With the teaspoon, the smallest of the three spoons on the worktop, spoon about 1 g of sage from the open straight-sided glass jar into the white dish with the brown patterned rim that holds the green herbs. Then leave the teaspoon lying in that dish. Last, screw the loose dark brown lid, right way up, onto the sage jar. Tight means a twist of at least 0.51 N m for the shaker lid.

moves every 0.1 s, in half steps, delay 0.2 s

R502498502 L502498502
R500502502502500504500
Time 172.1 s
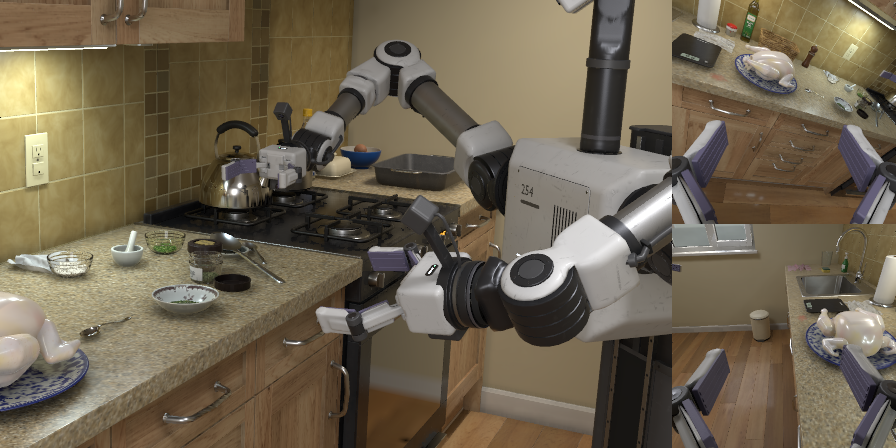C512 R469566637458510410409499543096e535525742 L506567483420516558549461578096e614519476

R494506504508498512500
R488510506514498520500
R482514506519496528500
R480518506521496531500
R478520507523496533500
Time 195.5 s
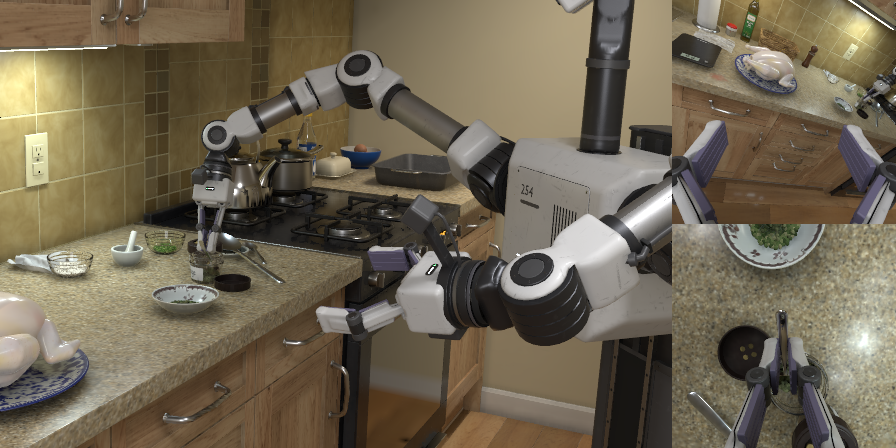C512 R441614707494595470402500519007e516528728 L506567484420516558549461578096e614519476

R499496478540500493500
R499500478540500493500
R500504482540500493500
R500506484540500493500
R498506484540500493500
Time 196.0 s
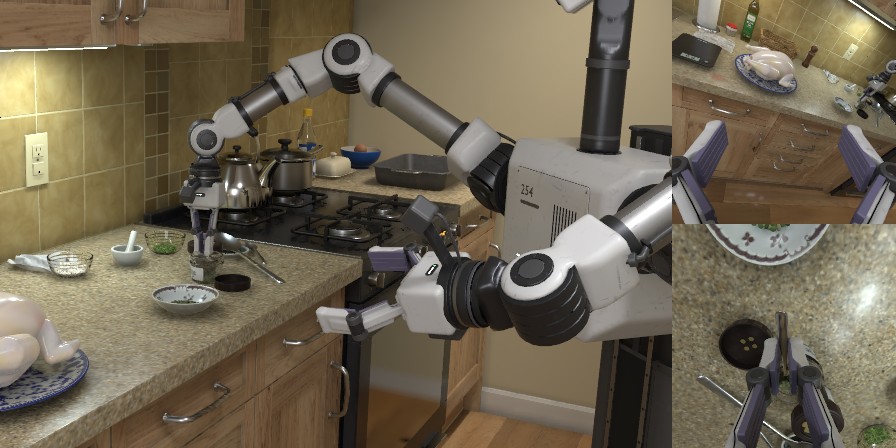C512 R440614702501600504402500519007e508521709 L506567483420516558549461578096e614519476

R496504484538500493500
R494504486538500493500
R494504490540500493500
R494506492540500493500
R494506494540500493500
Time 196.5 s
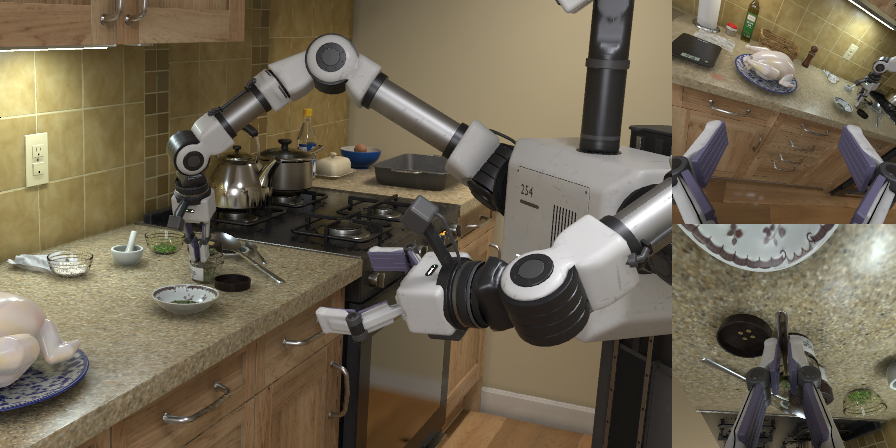C512 R439616698507592537402500519007e500522689 L506567483420516558549461578096e614519476

R494504496534500495500
R496502500526500497500
R498500502514500498500
hold
hold
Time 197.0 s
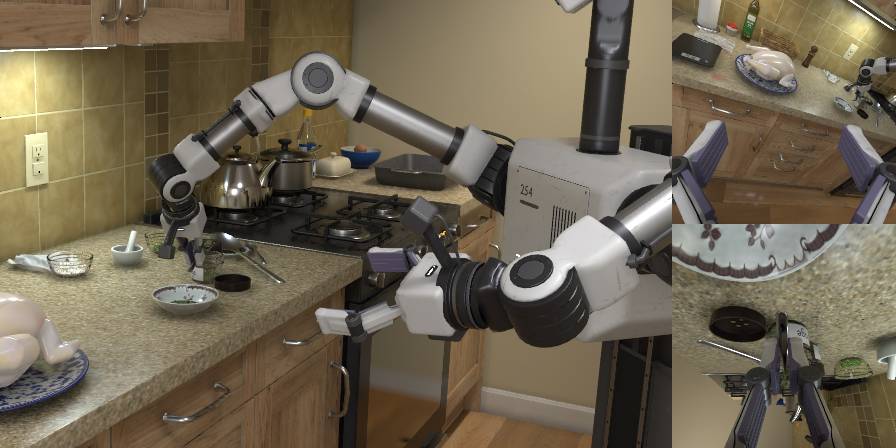C512 R437617697511579560402500519007e495529676 L506567483420516558549461578096e614519476

hold
hold
hold
hold
R502500504
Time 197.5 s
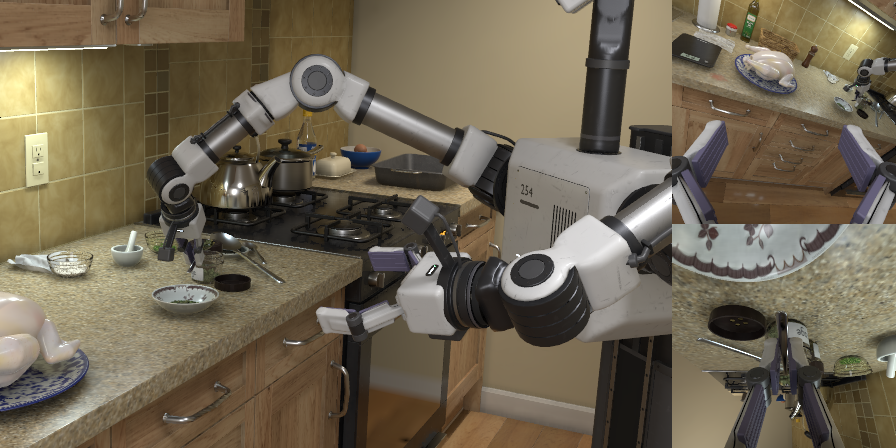C512 R437617697512579560402500519007e495529676 L506567483420516558549461578096e614519476

hold
hold
hold
hold
R504482488500498500500
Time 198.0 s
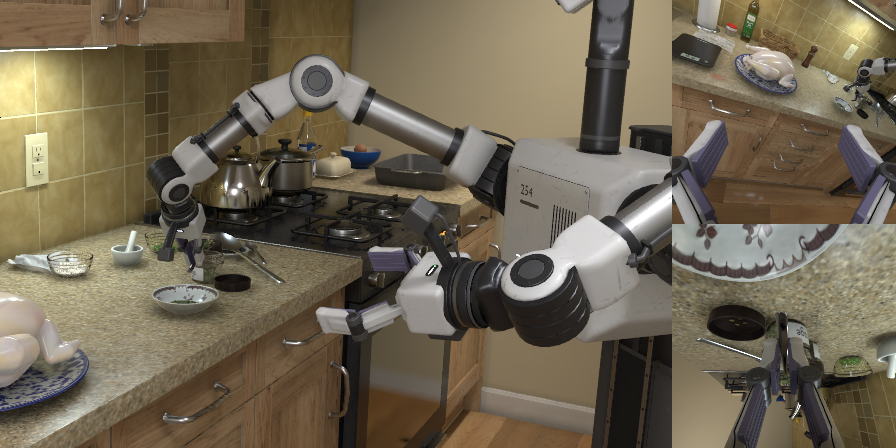C512 R437617697512579560402500519007e495529676 L506567483420516558549461578096e614519476

R503462474500496500500
R505440456500492500500
R507430442498490500500
R506426432498488500500
R506436426498488500500
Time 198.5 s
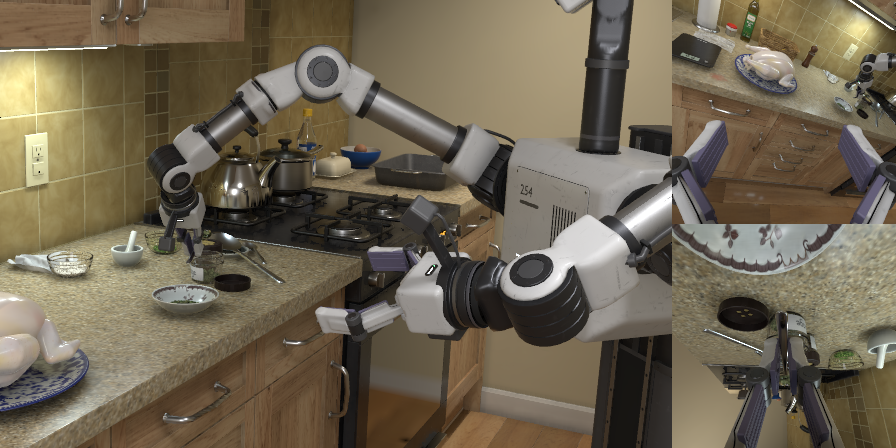C512 R437607689508580560401500514007e498522671 L506567483420516558549461578096e614519476

R506460418498486500500
R508486410498486500500
R508518410498486500500
R506546418498486500500
R506566430498488500500
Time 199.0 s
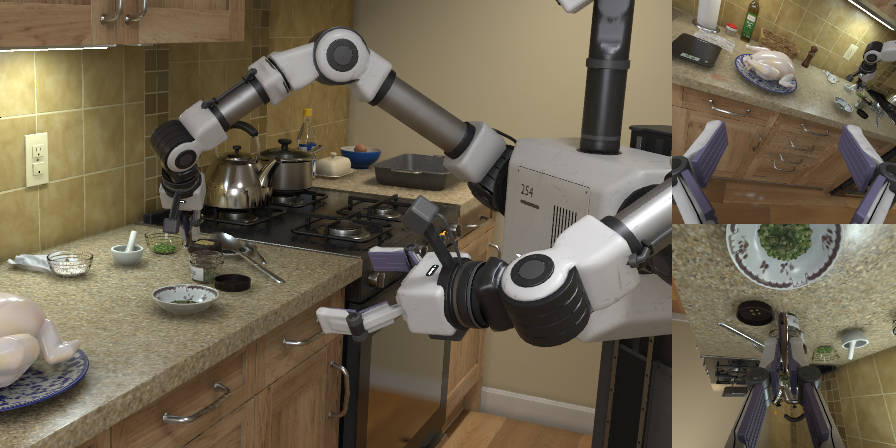C512 R438600667501580560400500502007e503516656 L506567483420516558549461578096e614519476

R506576436496488500500
R505576444490490498500
R505566452482492498500
R503540468472494499500
R504510486464496499500
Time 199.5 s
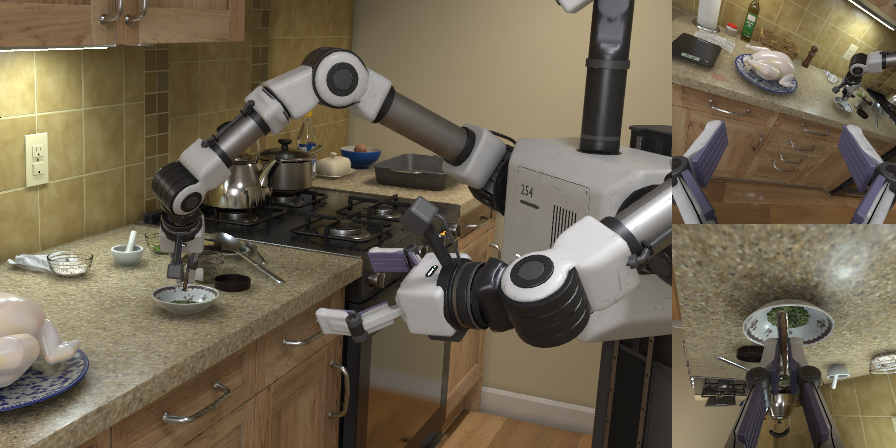C512 R439617651496583555400500492007e502525643 L506567483420516558549461578096e614519476

R502490498458498497500
R502482504456500495500
R500480506458500495500
R500480506458500495500
R500480508460500495500
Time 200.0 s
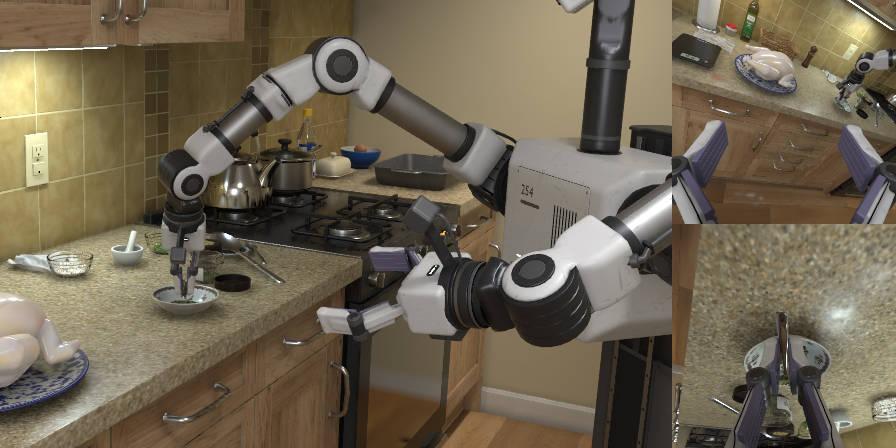C512 R439616649497597524400500490007e502518656 L506567483420516558549461578096e614519476

R500480512458500495500
R500480518458500497500
R501480520460500497500
R501480520460500495500
R500480518460500495500
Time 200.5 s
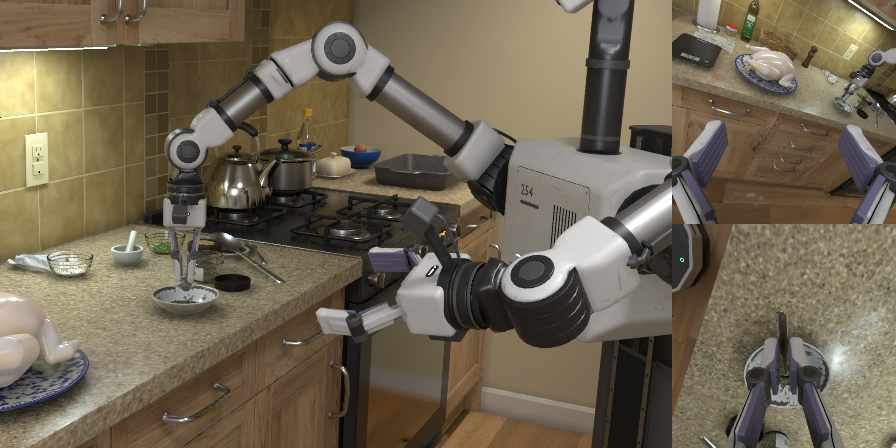C512 R439611651500599489400499490007e503514675 L506567483420516558549461578096e614519476

R499482520458500495500
R499482522460500495500
R499486526460500495500
R501486528460500497500
R501488528458500497500
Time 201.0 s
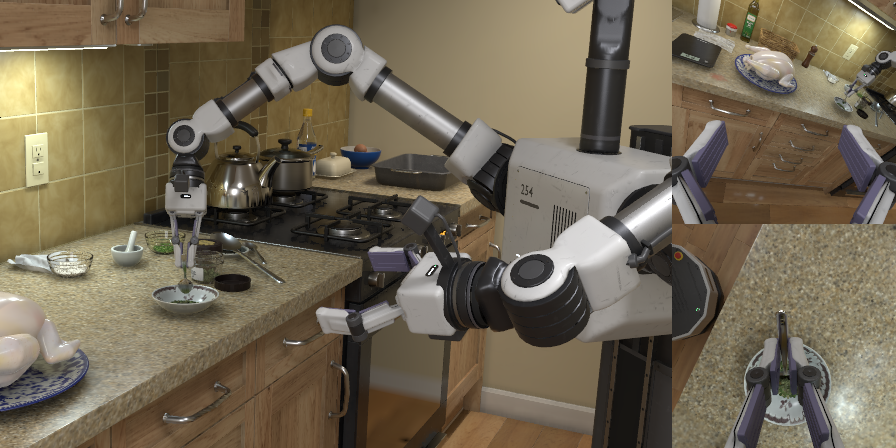C512 R438607656504589455400500490007e503518693 L506567483420516558549461578096e614519476

R499486526460500495500
R499490522466500495500
R500492518474500497500
R502494510
R504496504494500500500
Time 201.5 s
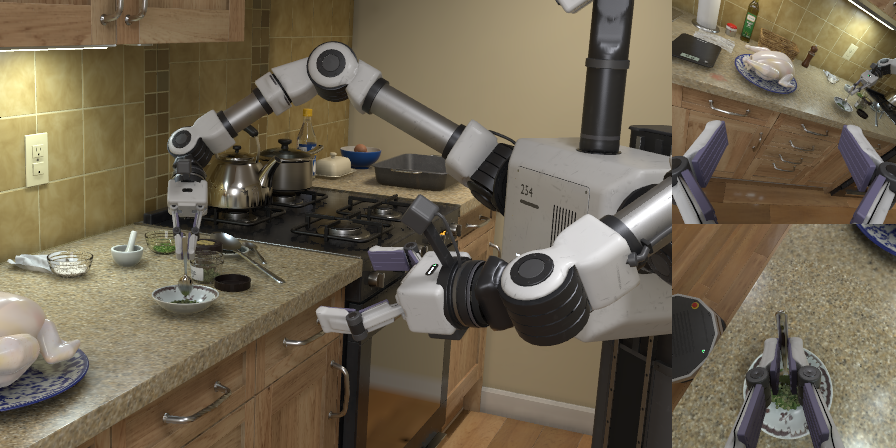C512 R438604662507571430400500490007e503526705 L506567484420516558549461578096e614519476

hold
hold
hold
hold
R502480500
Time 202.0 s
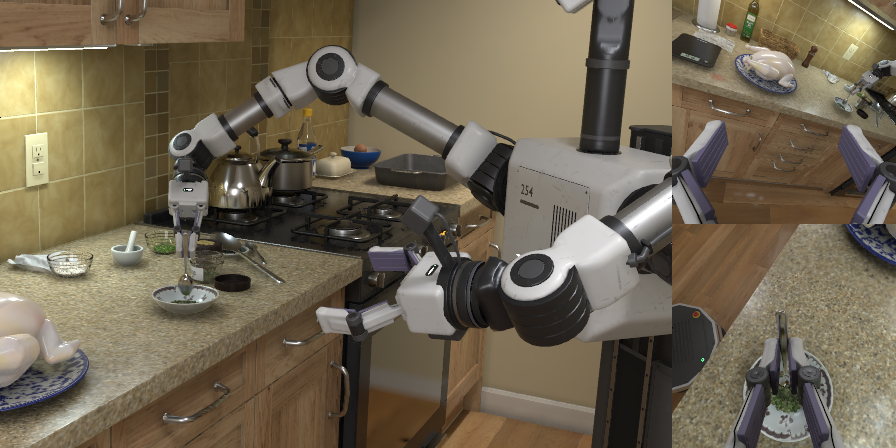C512 R438604663507569428400500490007e503527706 L506567483420516558549461578096e614519476

R502460504
R502436516502498500500
R503424536500494502500
R504420562502488502500
R504432584502482502500
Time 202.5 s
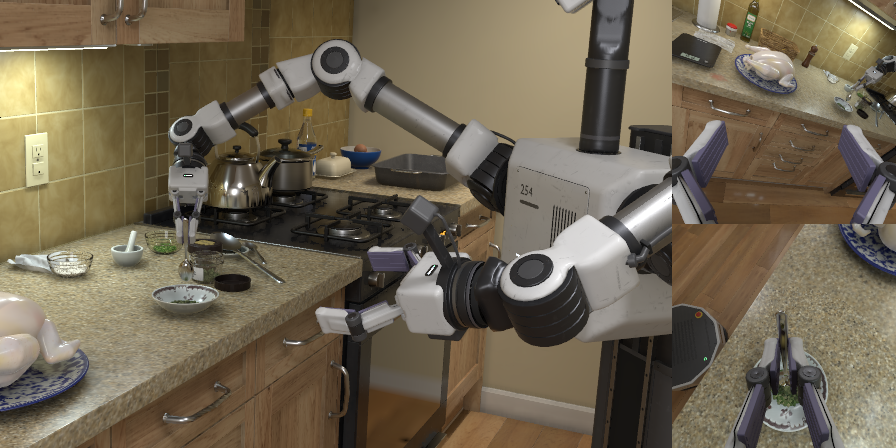C512 R438593666507570429401499489007e506523708 L506567483420516558549461578096e614519476

R505450602502480500500
R509472612504480500500
R513500614504480500500
R519526610506480500500
R521550602506482498500
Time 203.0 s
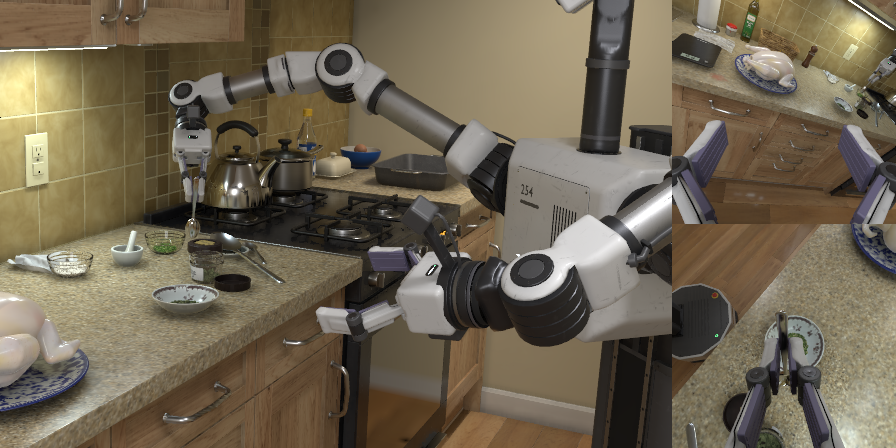C512 R439583690517571432403498474007e506529715 L506567483420516558549461578096e614519476

R520566592504486498500
R516584562504490500500
R511598534
R504590512
R500572504506500502500
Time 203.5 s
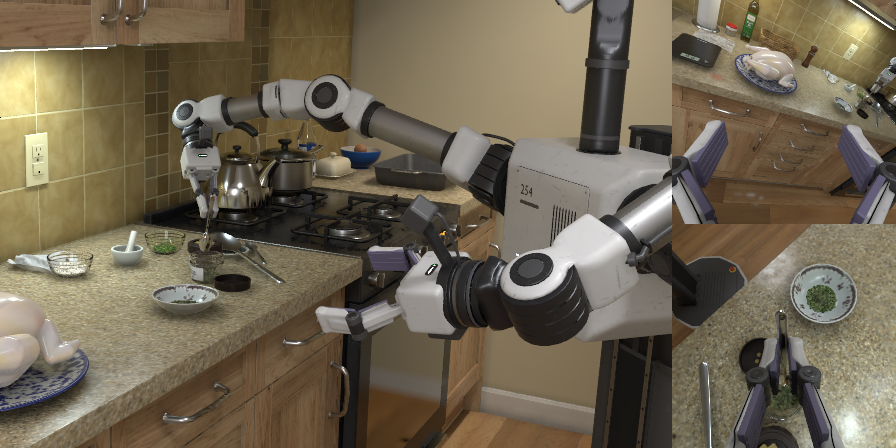C512 R442600709525573436407500464007e502544718 L506567484420516558549461578096e614519476

R498544498518500508500
R500524494530500513500
R502512494538500517500
R504510494540500517500
R504510494538500515500
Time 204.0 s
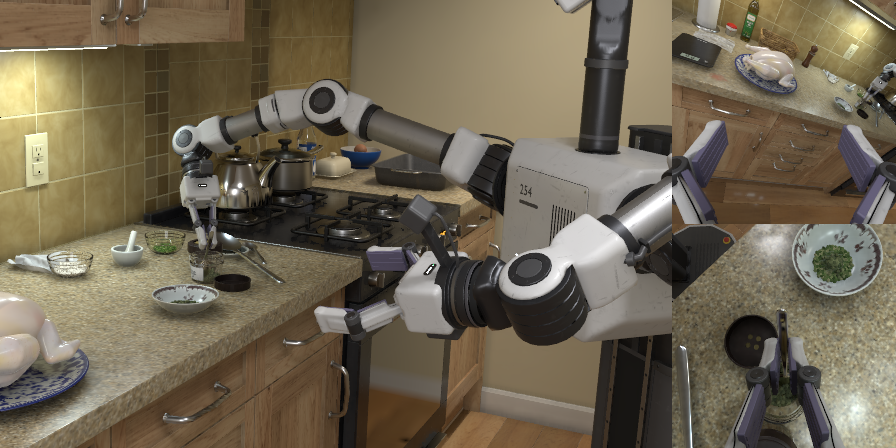C512 R442613709520584450407500464007e504540719 L506567484420516558549461578096e614519476

R506506490538500515500
R508500486538500515500
R509494480538500517500
R511494480538500515500
R511498480538500515500
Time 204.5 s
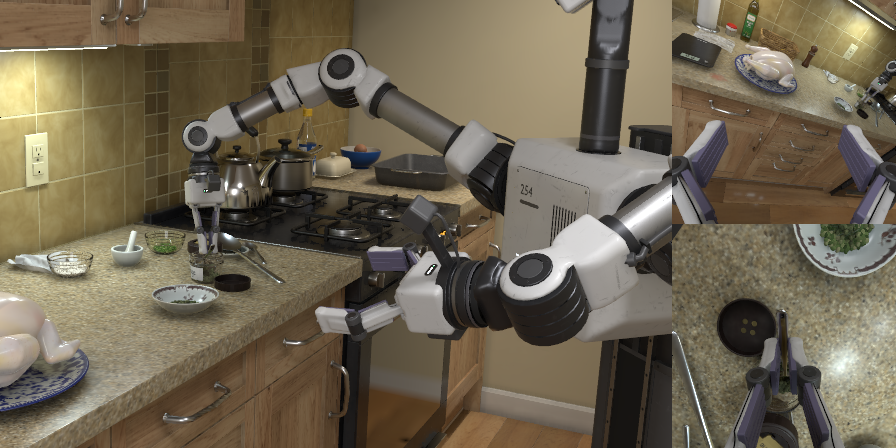C512 R443614706507598482407500464007e510526719 L506567484420516558549461578096e614519476

R512502482538500515500
R510506484538500515500
R512506486538500515500
R514506486538500515500
R514504488538500515500
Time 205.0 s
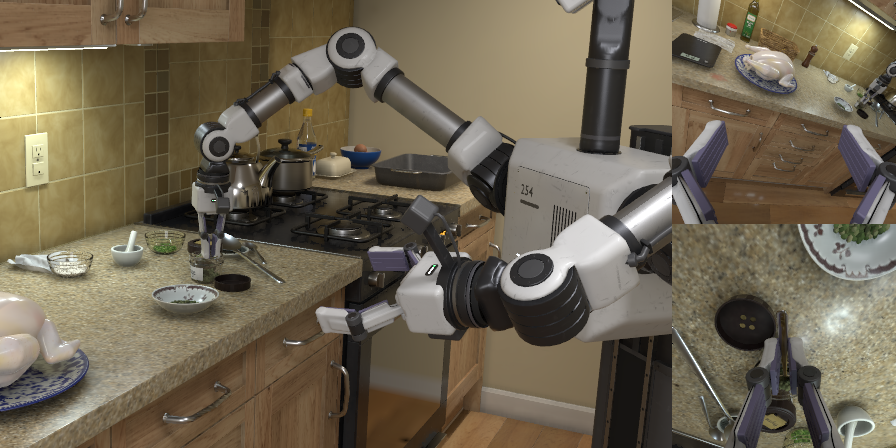C512 R445615701494599515407500464007e511517710 L506567483420516558549461578096e614519476

R514504490538500515500
R514506494538500515500
R514504496536500515500
R510504500530500513500
R508502500524500509500
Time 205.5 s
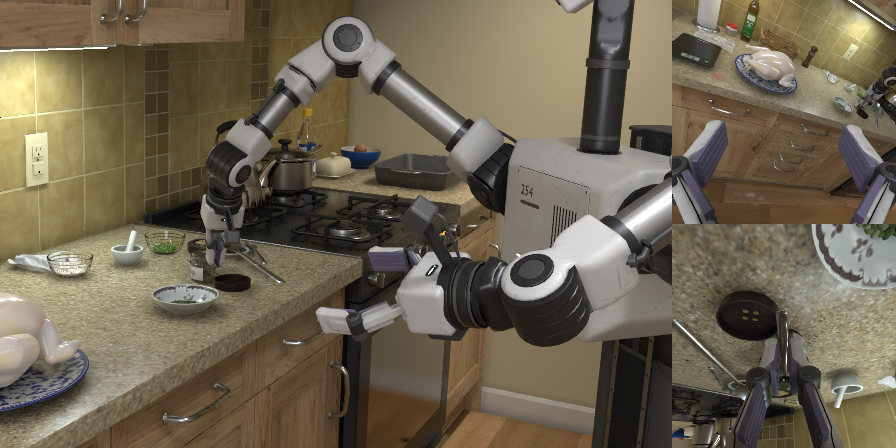C512 R447617699482587547407500464007e508513696 L506567483420516558549461578096e614519476

R506502502514500506500
hold
hold
hold
hold
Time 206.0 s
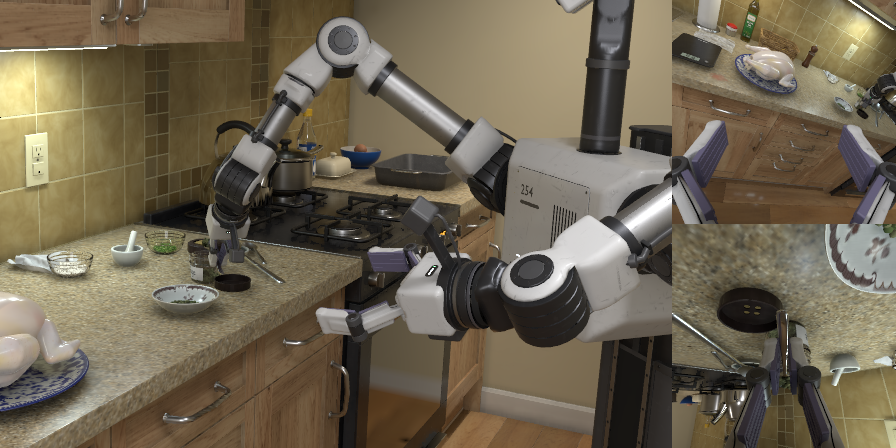C512 R448617698478580556407500463007e506513690 L506567483420516558549461578096e614519476

hold
R500482488500502500500
R497462474500506500500
R495440454500508500500
R493430442500510500500
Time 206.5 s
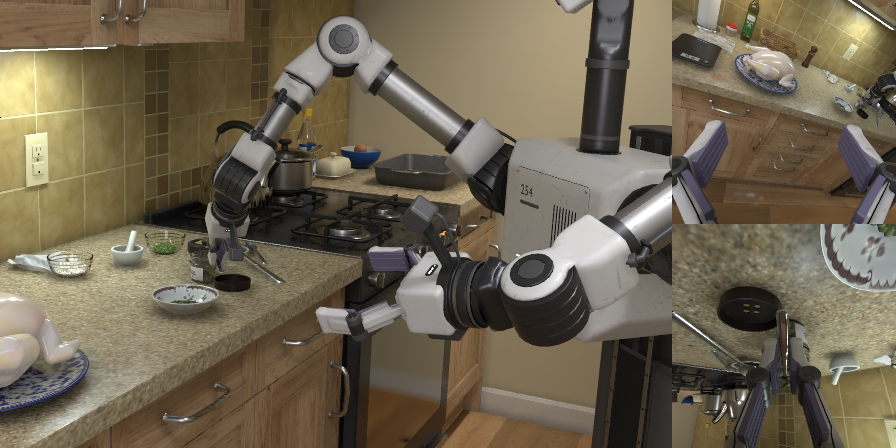C512 R448614696479580557406500465007e507511687 L506567484420516558549461578096e614519476

R488428430498510500500
R486436424498512500500
R486458418498514500500
R486484410498516498500
R484516410498514498500
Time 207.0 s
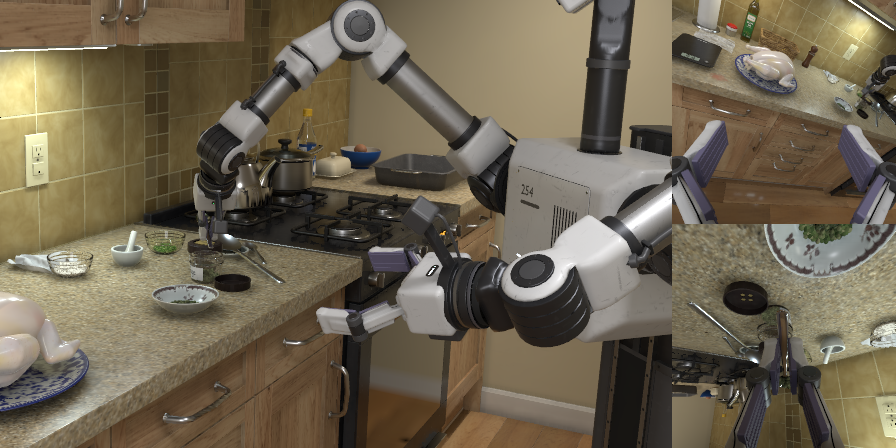C512 R445599678485580558403500475007e511505668 L506567483420516558549461578096e614519476

R484542416498514500500
R488564428498512500500
R490574436496510500500
R491576442492510500500
R491570448486510500500
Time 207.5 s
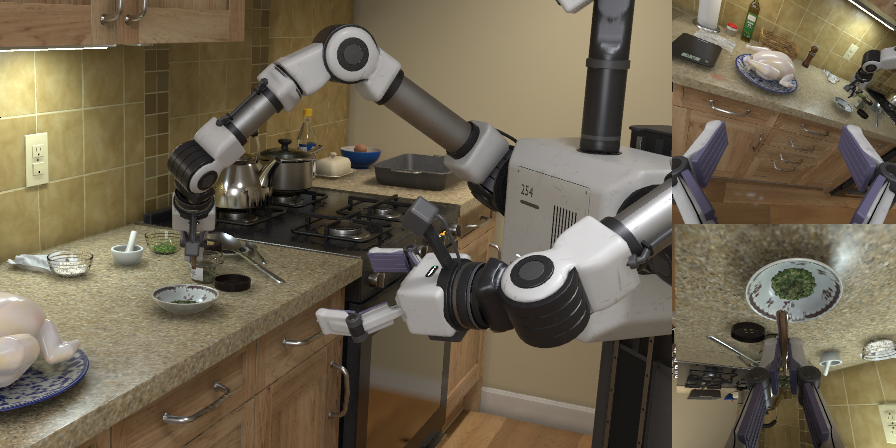C512 R441609657492581559401501486007e505517647 L506567483420516558549461578096e614519476

R495546464474506499500
R498518482464502497500
R500494498456502497500
R502484504456502495500
R502480506456500495500
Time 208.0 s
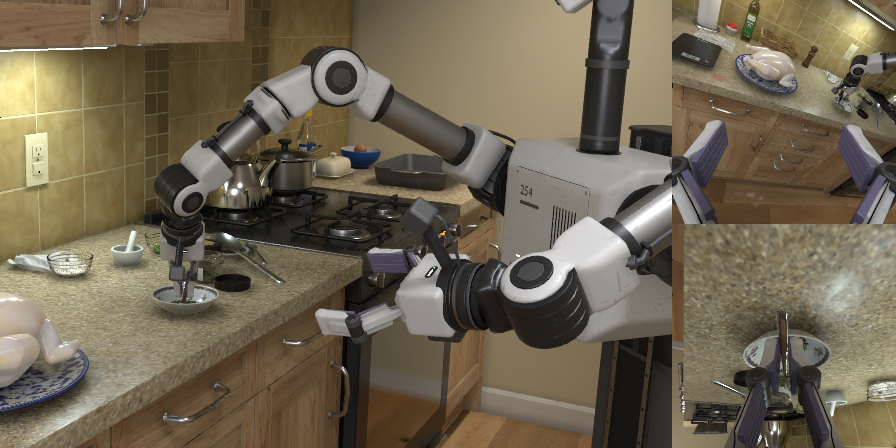C512 R439618649496592540400500491007e502521649 L506567483420516558549461578096e614519476

R500478506458500495500
R498480508460500497500
R500480512460500495500
R500480516458500495500
R501480520458500495500
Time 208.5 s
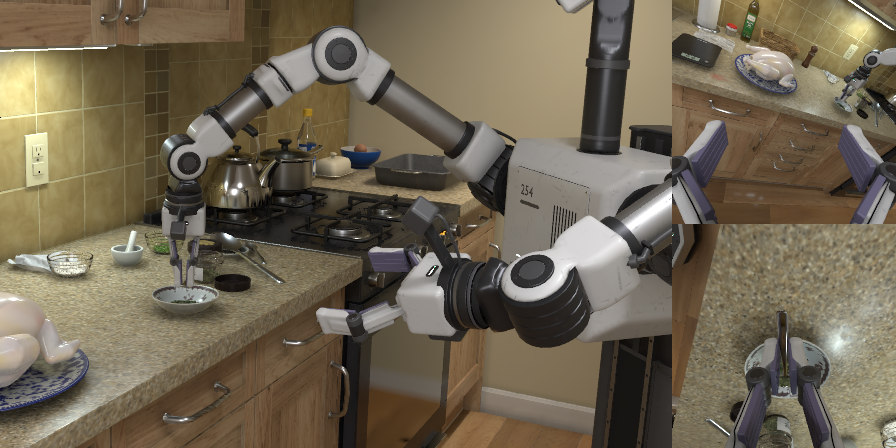C512 R439613650500600504400500491007e503515666 L506567483420516558549461578096e614519476

R499480520458500497500
R501480520460500497500
R501482522458500495500
R501482524458500495500
R499486526460500495500
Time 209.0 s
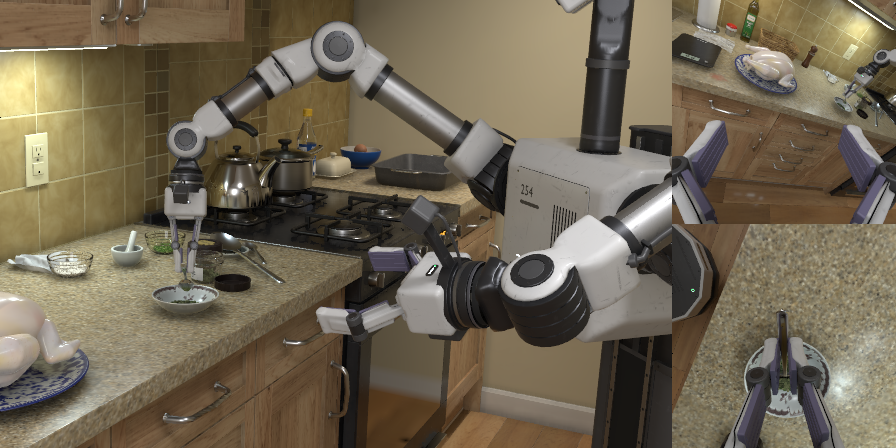C512 R439608654503595468400500490007e503516686 L506567483420516558549461578096e614519476

R499486526460500495500
R499488528458500495500
R499486526460502497500
R501488524466502497500
R502492518474500497500
